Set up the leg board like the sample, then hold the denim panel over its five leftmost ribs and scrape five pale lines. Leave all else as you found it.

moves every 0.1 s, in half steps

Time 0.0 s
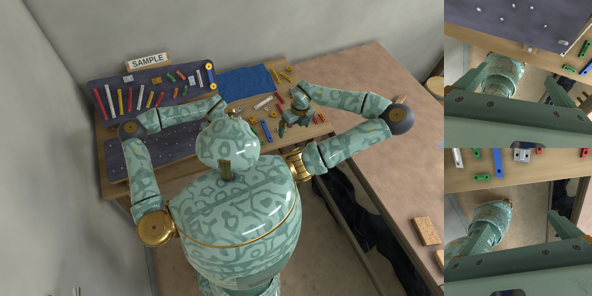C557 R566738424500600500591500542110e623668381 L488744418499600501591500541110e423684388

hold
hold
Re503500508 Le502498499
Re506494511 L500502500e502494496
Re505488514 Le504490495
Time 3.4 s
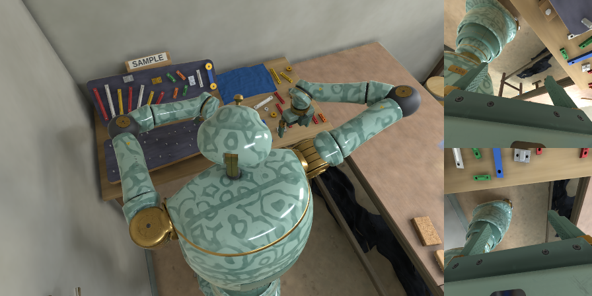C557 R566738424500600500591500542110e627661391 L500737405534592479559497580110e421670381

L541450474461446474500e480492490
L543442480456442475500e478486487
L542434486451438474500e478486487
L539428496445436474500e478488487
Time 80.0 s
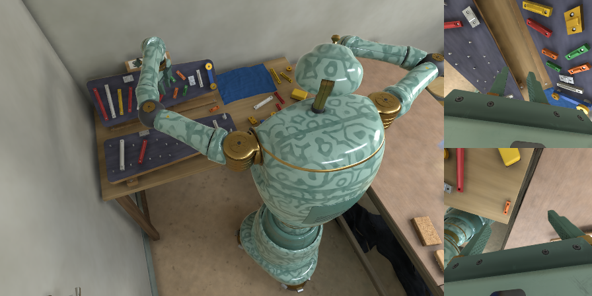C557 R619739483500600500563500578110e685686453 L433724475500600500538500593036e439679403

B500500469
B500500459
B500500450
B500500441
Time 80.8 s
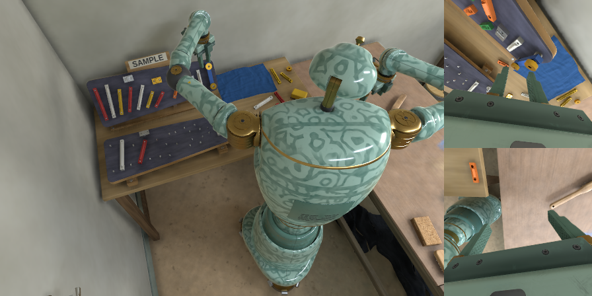C557 R656739460500600500586500552110e706686412 L478724516500600500567500574036e457679444

B500500420
B500500419
B500500420
B500500424
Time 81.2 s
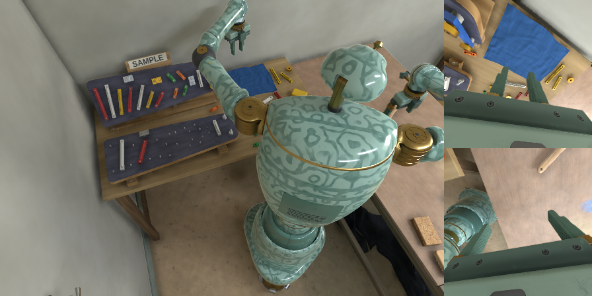C557 R673739440500600500595500532110e713686379 L512724533500600500581500558036e479679469

B500500429
B500500434
B500500440
B500500448
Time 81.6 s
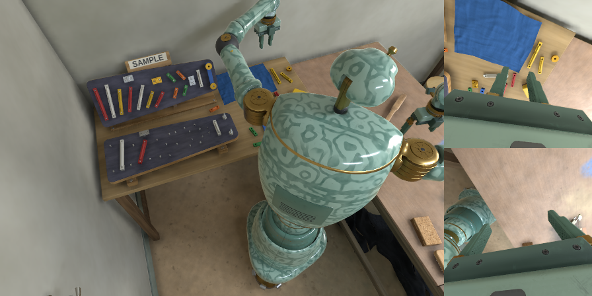C557 R687739416500600500599500511110e712686350 L550724542500600500592500539036e501679485

B500500458
B500500468
B500500478
B500500489
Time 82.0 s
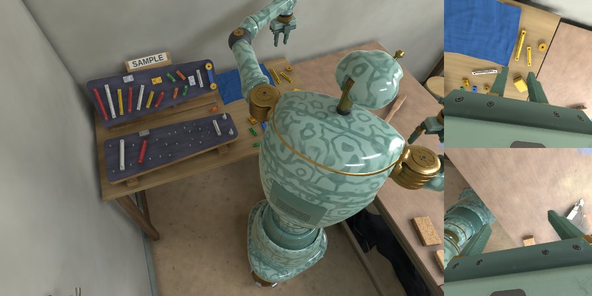C557 R691739406500600500600500502110e710686336 L565724543500600500595500531036e513679492

hold
hold
L498524501500500500491
L500548500
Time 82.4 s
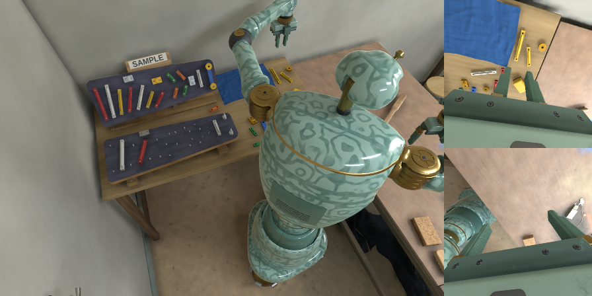C557 R691739406500600500600500502110e710686335 L565728543500600500595500531027e514680492

L501562502
L500564503
L498566501500502500500
L498566501
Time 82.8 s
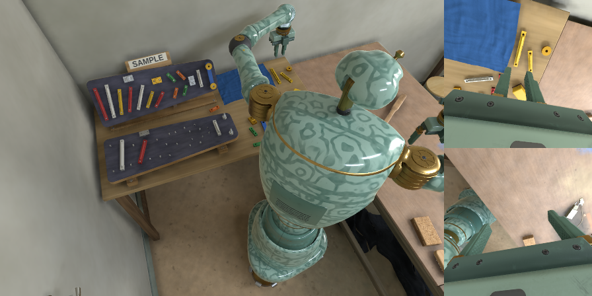C557 R691739406500600500600500502110e710686336 L565740544500600500595501530027e514687493

L500566503502502499500
L500562503
L500556500
L499550498
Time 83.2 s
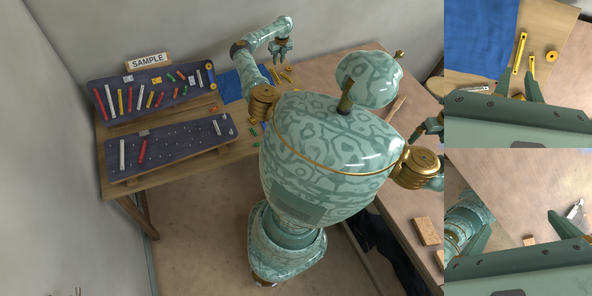C557 R691739406500600500600500502110e710686335 L565755544500600500596500529027e514693492

L499548498
L500548500
L500550500
L500550497
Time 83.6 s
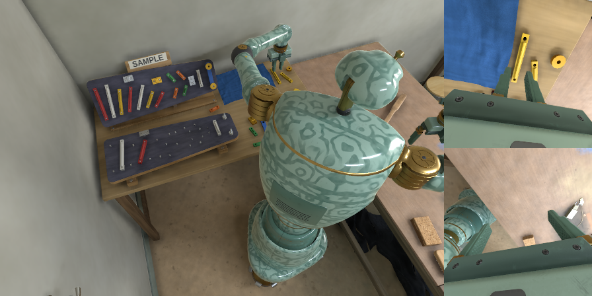C557 R691739406500600500600500502110e710686335 L565764544500600500596500529027e516698492

L499548498
L499546498
L499546498
L500540500
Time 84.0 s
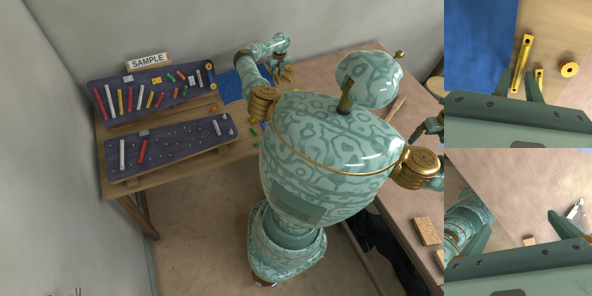C557 R691739406500600500600500502110e710686335 L565776544500600500596500529027e518703491

L500522500
hold
hold
L500498500500500500473
hold
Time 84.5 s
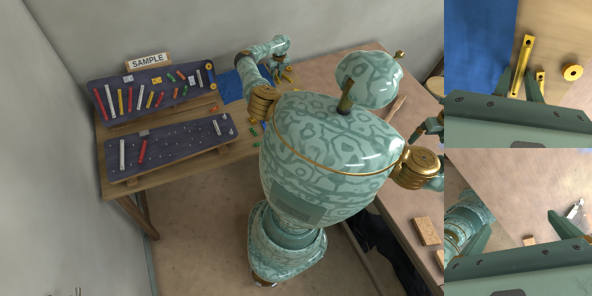C557 R691739406500600500600500502110e710686335 L565778544500600500596500529027e519704491

hold
hold
hold
hold
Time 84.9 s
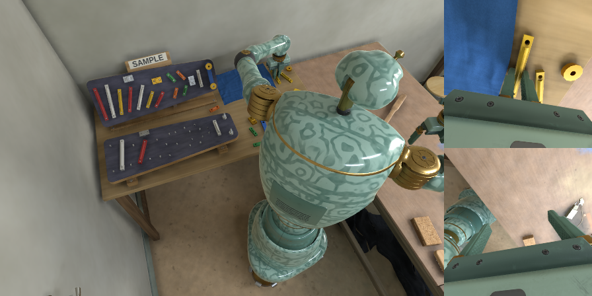C557 R691739406500600500600500502110e710686336 L565778544500600500596500529013e519704491

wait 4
L502500499
hold
hold
hold
L500472500
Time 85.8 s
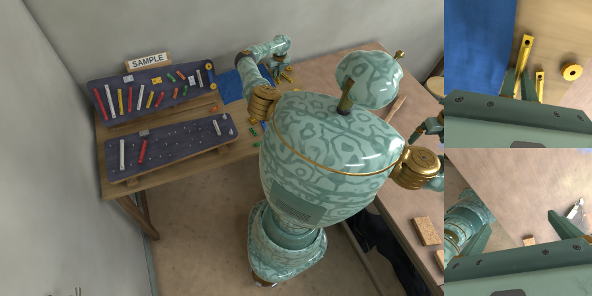C557 R691739406500600500600500502110e710686336 L565778544500600500596500529013e519704491

L500442500
L499420498
L499412498
L500408500
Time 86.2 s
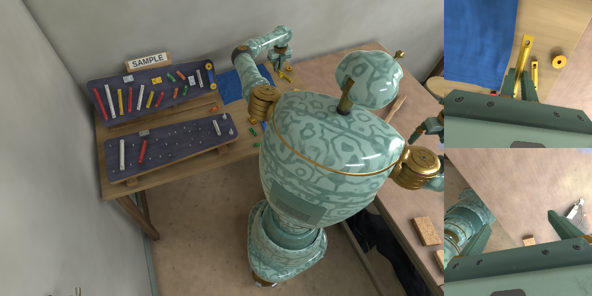C557 R691739406500600500600500502110e710686336 L565763544500600501596500529013e515698492

L500408500e494454505
L500408500
L500408500
L500410500
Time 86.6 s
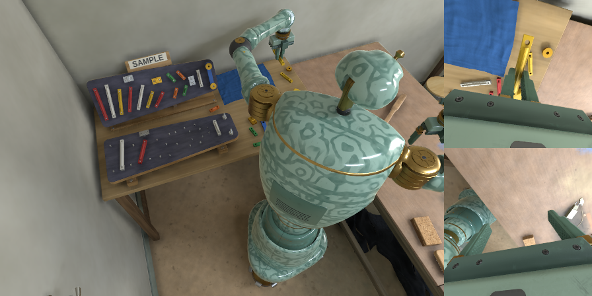C557 R691739406500600500600500502110e710685336 L565743544500600500596500530013e514689492

L497410500
L489410498
L478416497500502500500
L464438495500514500500
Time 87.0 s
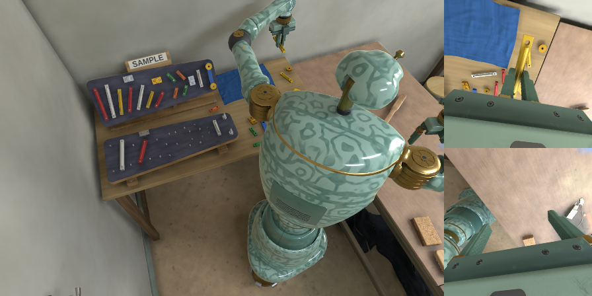C557 R691739406500600500600500502110e710685336 L563724544500600501596500529013e513680492

L452462493500528500500
L437480492498534501500
L427490492498538501500
L421496491500538500500
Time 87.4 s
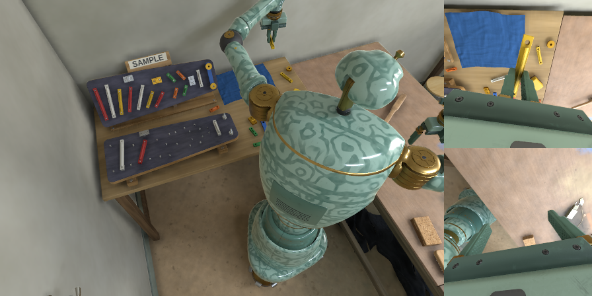C557 R691739406500600500600500502110e710685336 L550719543500600500600500505013e504679489

L419500488500538500500
L419500488500538500500
L418498491500538500500
L418498491498538501500
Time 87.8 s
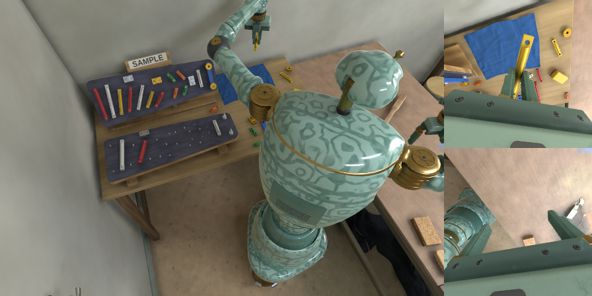C557 R691739406500600500600500502110e710685335 L533719541501600500597499477013e491682483

L417500489500538503500
L420498490500538500500
L419498488500538500500
L418498491500538500500
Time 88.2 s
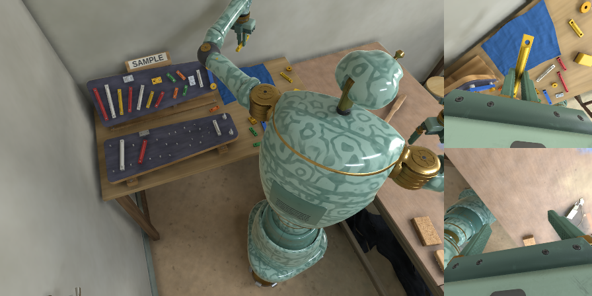C557 R691739406500600500600500502110e710685335 L515719538500600500587500450013e482683477

L420500490500538500500
L428500491500538500500
L440504493501534502500
L456518495501522502500
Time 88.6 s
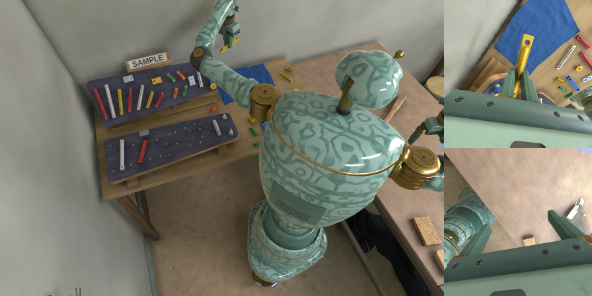C557 R690739406500600500600500502110e710685335 L500719537501600500570500429013e476683471

L472532496
L488524497
hold
hold
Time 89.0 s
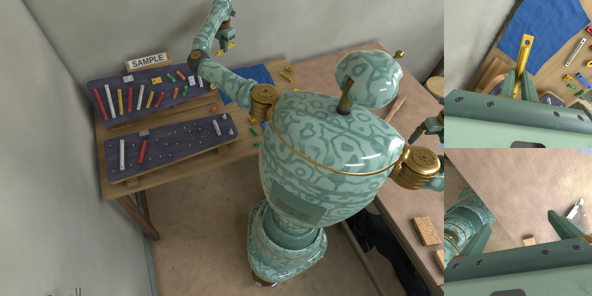C557 R690739406500600500600500502110e710685335 L496724536500600500568500426013e474684469

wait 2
L500500500
B500500502
B500500509
B500500519
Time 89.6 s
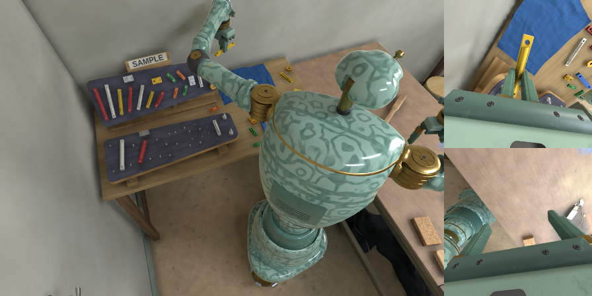C557 R690739407500600500600500503110e710685337 L495724535500600500568500427013e473684468

B500500530
B500500540
B500500550
B500500558
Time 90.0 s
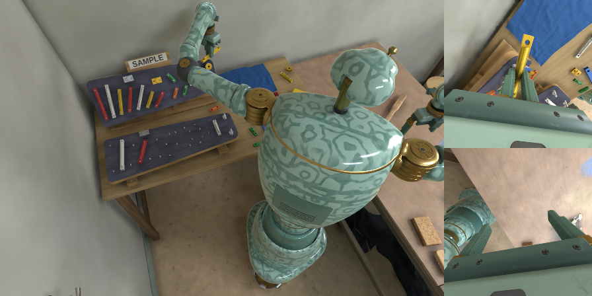C557 R685739420500600500599500515110e713685353 L476724526500600500576500435013e462684456

B501500565
B501500570
B500501575
B500501578
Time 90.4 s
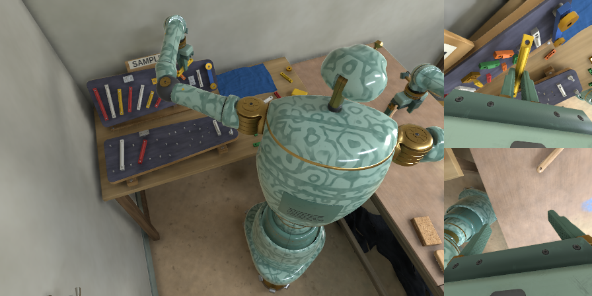C557 R674739440500600500595500532110e712685382 L450724507500600500586500450013e446684432

B500500581
B500500581
B500500580
B501500577
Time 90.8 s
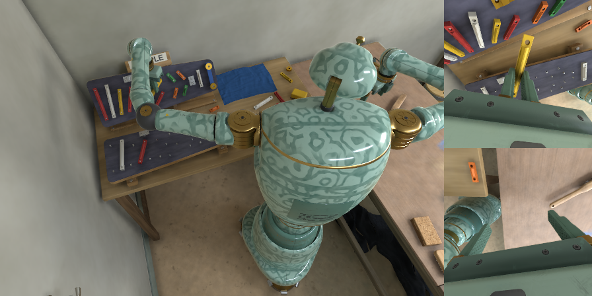C557 R651739464500600500583500556110e705685416 L417724469500600500597500475013e434684400

B501500574
B500500569
B500500562
B500501555
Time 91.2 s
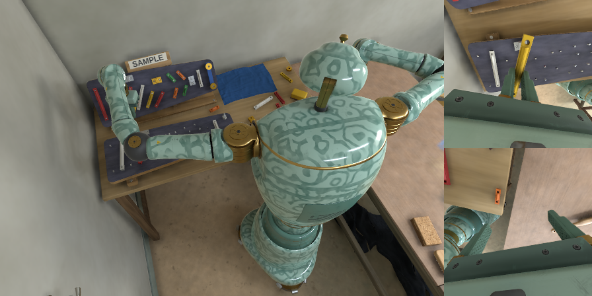C557 R631739477500600500571500570110e692685442 L401724438500600500600500493013e431684371

B500501546
B500500537
B500500527
B500500517
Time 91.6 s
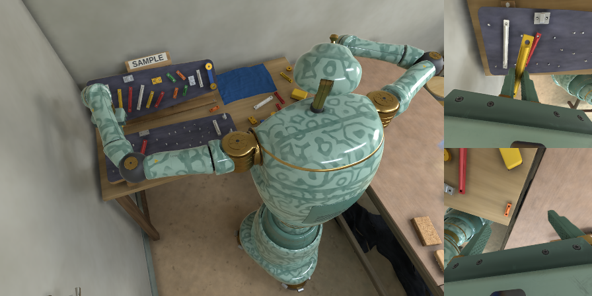C557 R615739484500600500561500580110e682685456 L392724414500600500600500507013e431684354

hold
hold
hold
hold
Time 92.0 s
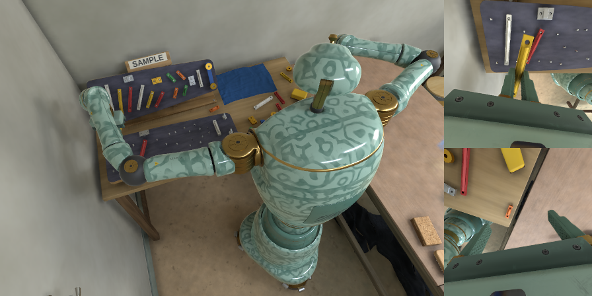C557 R614739485500600500560500580110e681685457 L392724412500600500600500508013e431684353

hold
L500520500
L501540502
L502550503
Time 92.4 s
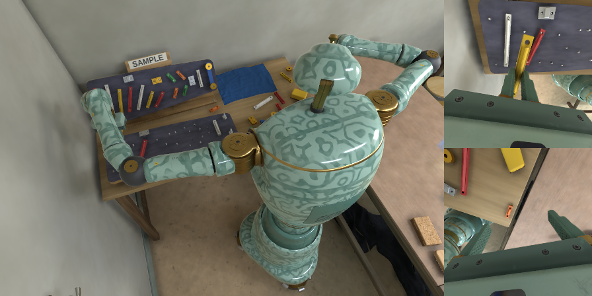C557 R614739485500600500560500580110e681685457 L392728412500600500600500508013e431684352

L501552504
L500554503500502500500
L502554503
L502554503
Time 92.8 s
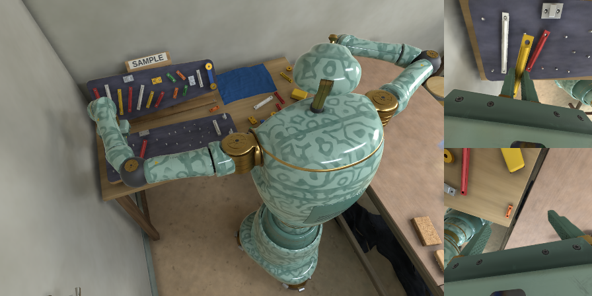C557 R614739485500600500560500580110e681685457 L392740413500600500600500507013e431686352

L502552503
L501552504
L500552503
L501552502
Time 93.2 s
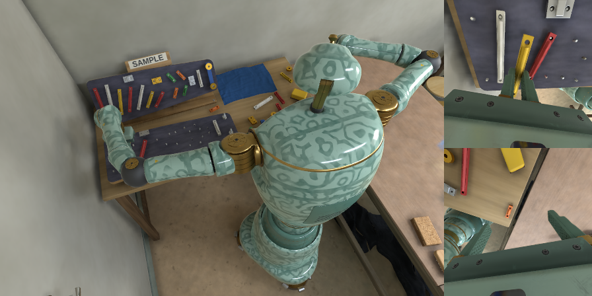C557 R614739485500600500560500580110e681685457 L392752414500600500600500507013e431688354

L502550503
L501542502501502502500
L501532502
L500524500
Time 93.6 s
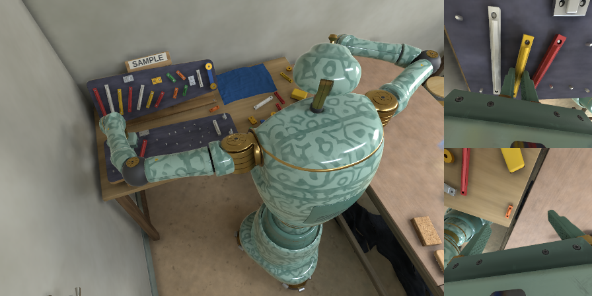C557 R614739485500600500560500580110e681685457 L393761415500600500600500506013e431690355

L500520500
hold
L502502499
hold
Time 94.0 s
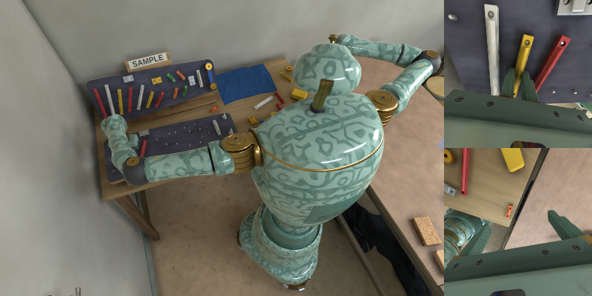C557 R614739485500600500560500580110e681685457 L393764415499600500600501506013e431691356

hold
L500500500500500500514
hold
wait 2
L502496499
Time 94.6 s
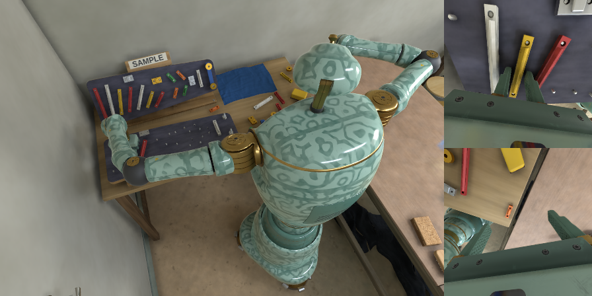C557 R614739485500600500560500580110e681685457 L393764415499600500600501506027e431691356

L502474499
L506450501500500500504
L524438502500504500500
L546444505500512500500
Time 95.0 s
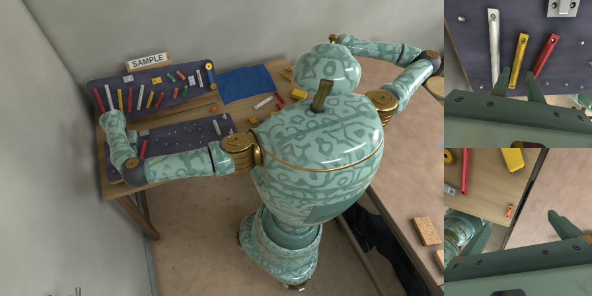C557 R614739485500600500560500580110e681685457 L395756415499600500600501505031e431688353

L573462511500522497500
L594484512499528498500
L605496514499530498500
L608498514499530498500
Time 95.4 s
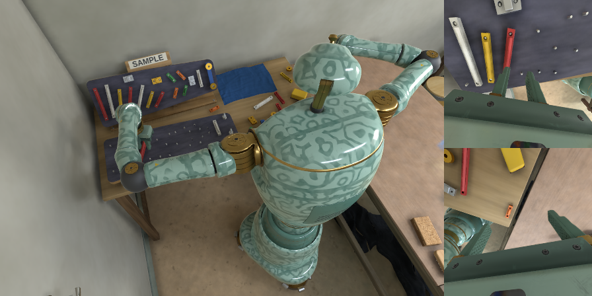C557 R614739485500600500560500580110e681685457 L413750418499600500599501487031e432686348

L608500514500532497500
L608502514500532497500
L609500516499530498500
L609500516499530498500
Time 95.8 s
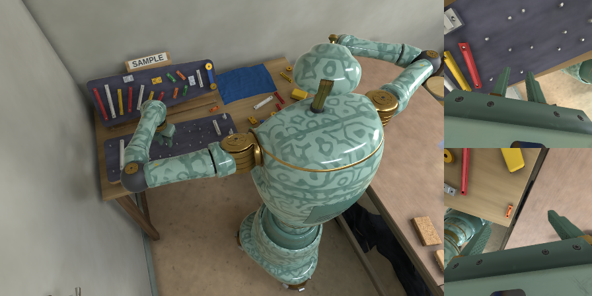C557 R614739485500600500560500580110e681685457 L436750421499600500594501465031e432687349

L608500517500532497500
L609502519500532497500e492510546
L607502523500530500500
L604498529500530500500
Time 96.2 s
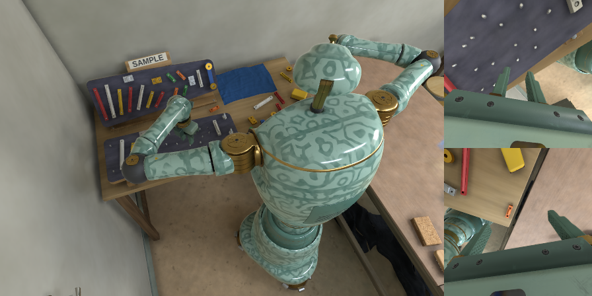C557 R614739485500600500560500580110e681685457 L458751425499600500583501444031e430689359

L602500536500530497500
L598500541500530497500
L598500541499530498500
L600498537500530500500
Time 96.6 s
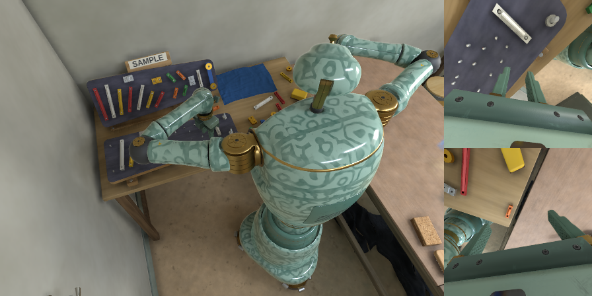C557 R614739485500600500560500580110e681685457 L480751434500600500569500427031e432694380

L603498531502528499500
L604500522500528497500
L605500514499528498500
L608498507500526500500
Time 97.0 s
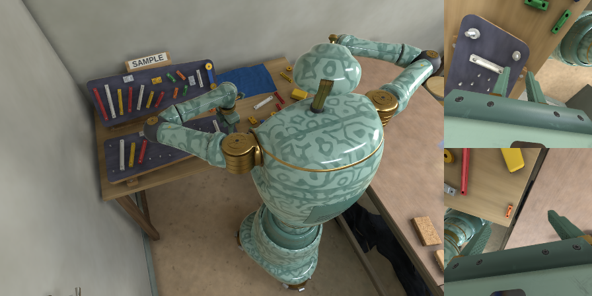C557 R614739485500600500560500580110e681685457 L502751439500600499552500414031e440696402

L608498497502528499500
L604500489500530497500
L596510481500530497500
L586522478502530499500e566530558
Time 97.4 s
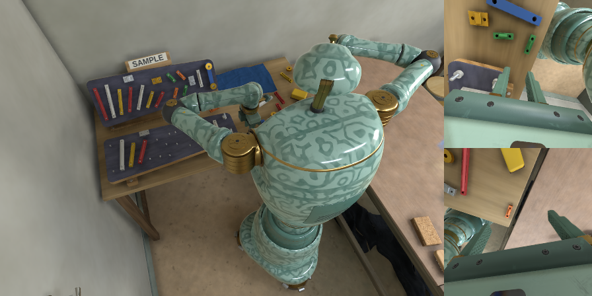C557 R614739485500600500560500580110e681685457 L524751437500600500532500405031e454698421

L564544482500520500500e554550535
L540562490
L518564494
L505552496
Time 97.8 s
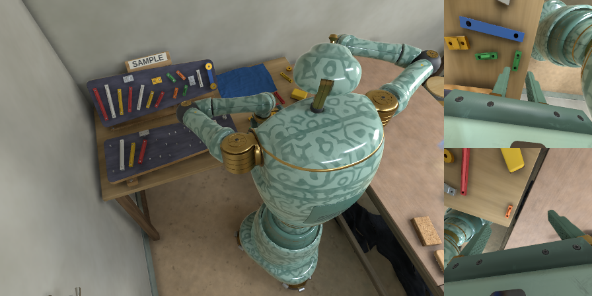C557 R614739485500600500560500580110e681685457 L534761435499600500523500403031e463709425

L500530497
hold
hold
hold
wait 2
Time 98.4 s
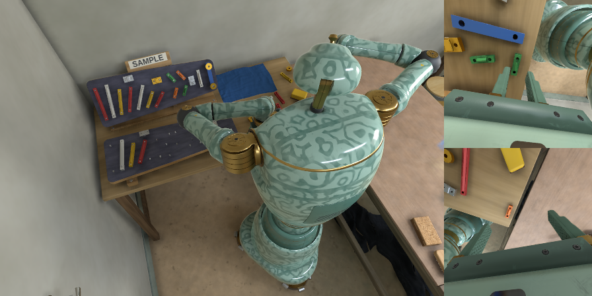C557 R614739485500600500560500580110e681685457 L534767435500600500523500403031e463712424

hold
L497500500
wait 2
L502498499
L500500500
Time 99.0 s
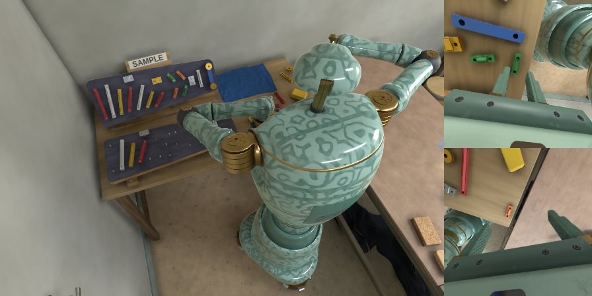C557 R614739485500600500560500580110e681685457 L534767435500600500524500403031e462712424

L498516501
L498530504
L498538504
L498538501
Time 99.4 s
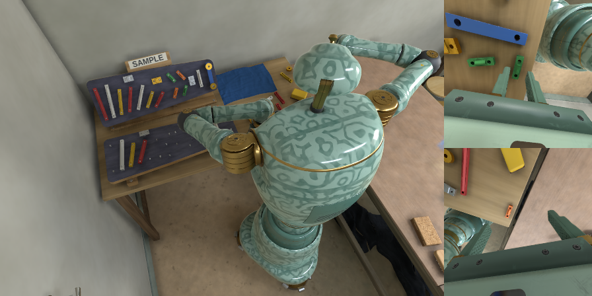C557 R614739485500600500560500580110e681685457 L533772435500600500523500403031e463716422

L500534500
L499526498
L499514498
hold
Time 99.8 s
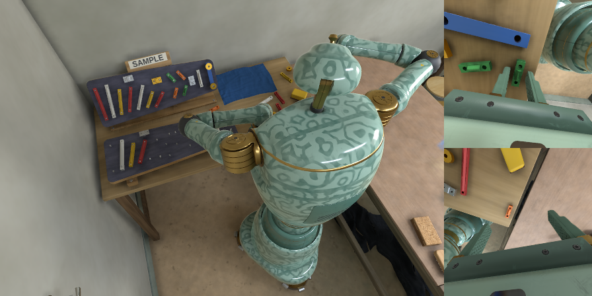C557 R614739485500600500560500580110e681685457 L533778435500600500523500403031e463720420

L502500499
L502500499502500499469
hold
hold
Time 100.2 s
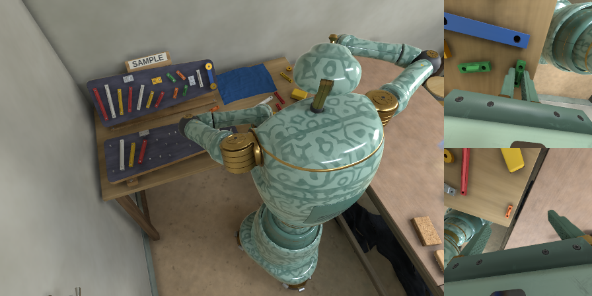C557 R614739485500600500560500580110e681685457 L533778435500600500524500403014e463720420

L500498500
hold
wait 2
L500474500e500488507
L500446500e498468517
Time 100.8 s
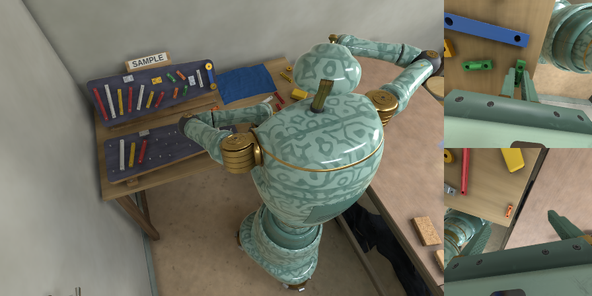C557 R614739485500600500560500580110e681686457 L533775436500600501524501403013e463719420

L500428500e496448525
L497420500e495436526
L486418501e488432517
L472424503498502501500e477436502
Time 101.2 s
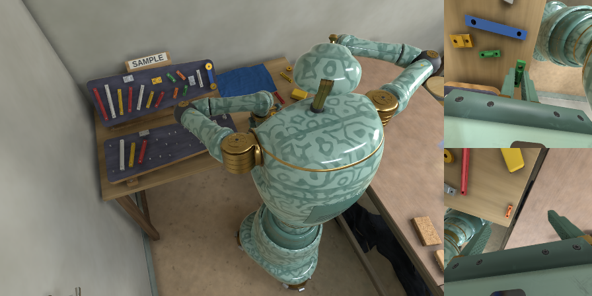C557 R614739485500600500560500580110e681686457 L531758436500600501523501403013e460706425

L459444506498512501500e466456485
L447466510500522500500e458480467
L427484512500530500500e445498444
L408494514500534500500e437504425
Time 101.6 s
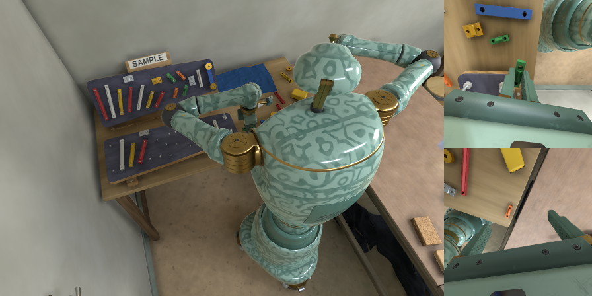C557 R614739485500600500560500580110e681685457 L518751438500600500506500400013e451701417

L399500515500534500500e439508418
L396502518501534502500e449508418
L396500518501536502500e459504421
L396500515501536502500e467504425
